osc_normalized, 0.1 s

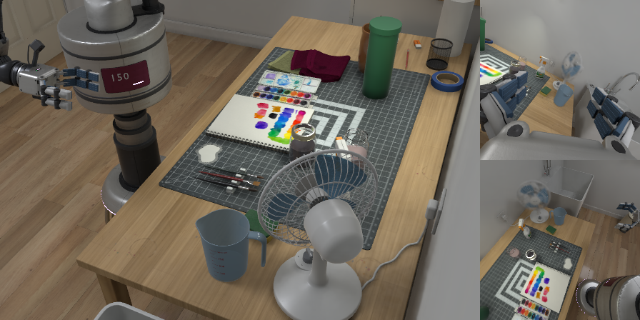R 479 -128 374, 59 80 -13, 80 -56 21, 120. Camera 1621 -114 1032, -73 24 -64, 34 94 -4

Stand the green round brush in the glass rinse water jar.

[0.000, 0.000, -0.038, 0.000, 0.000, 0.000, -1.00]
